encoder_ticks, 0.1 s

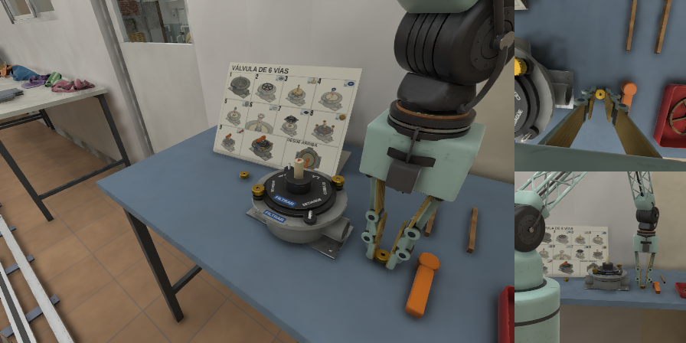R joints 37 48 105 0 27 -34, 640 -466 31, 0 0 -100, -6 -100 0, 22. Torso joints 157. Base. Camera 276 -490 406, 64 55 -54, 62 -78 -6
2473,2593,3241,2048,2359,1659,22,157,0,0,2048

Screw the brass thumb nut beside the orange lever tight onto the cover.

2473,2584,3240,2048,2368,1565,12,157,0,0,2048
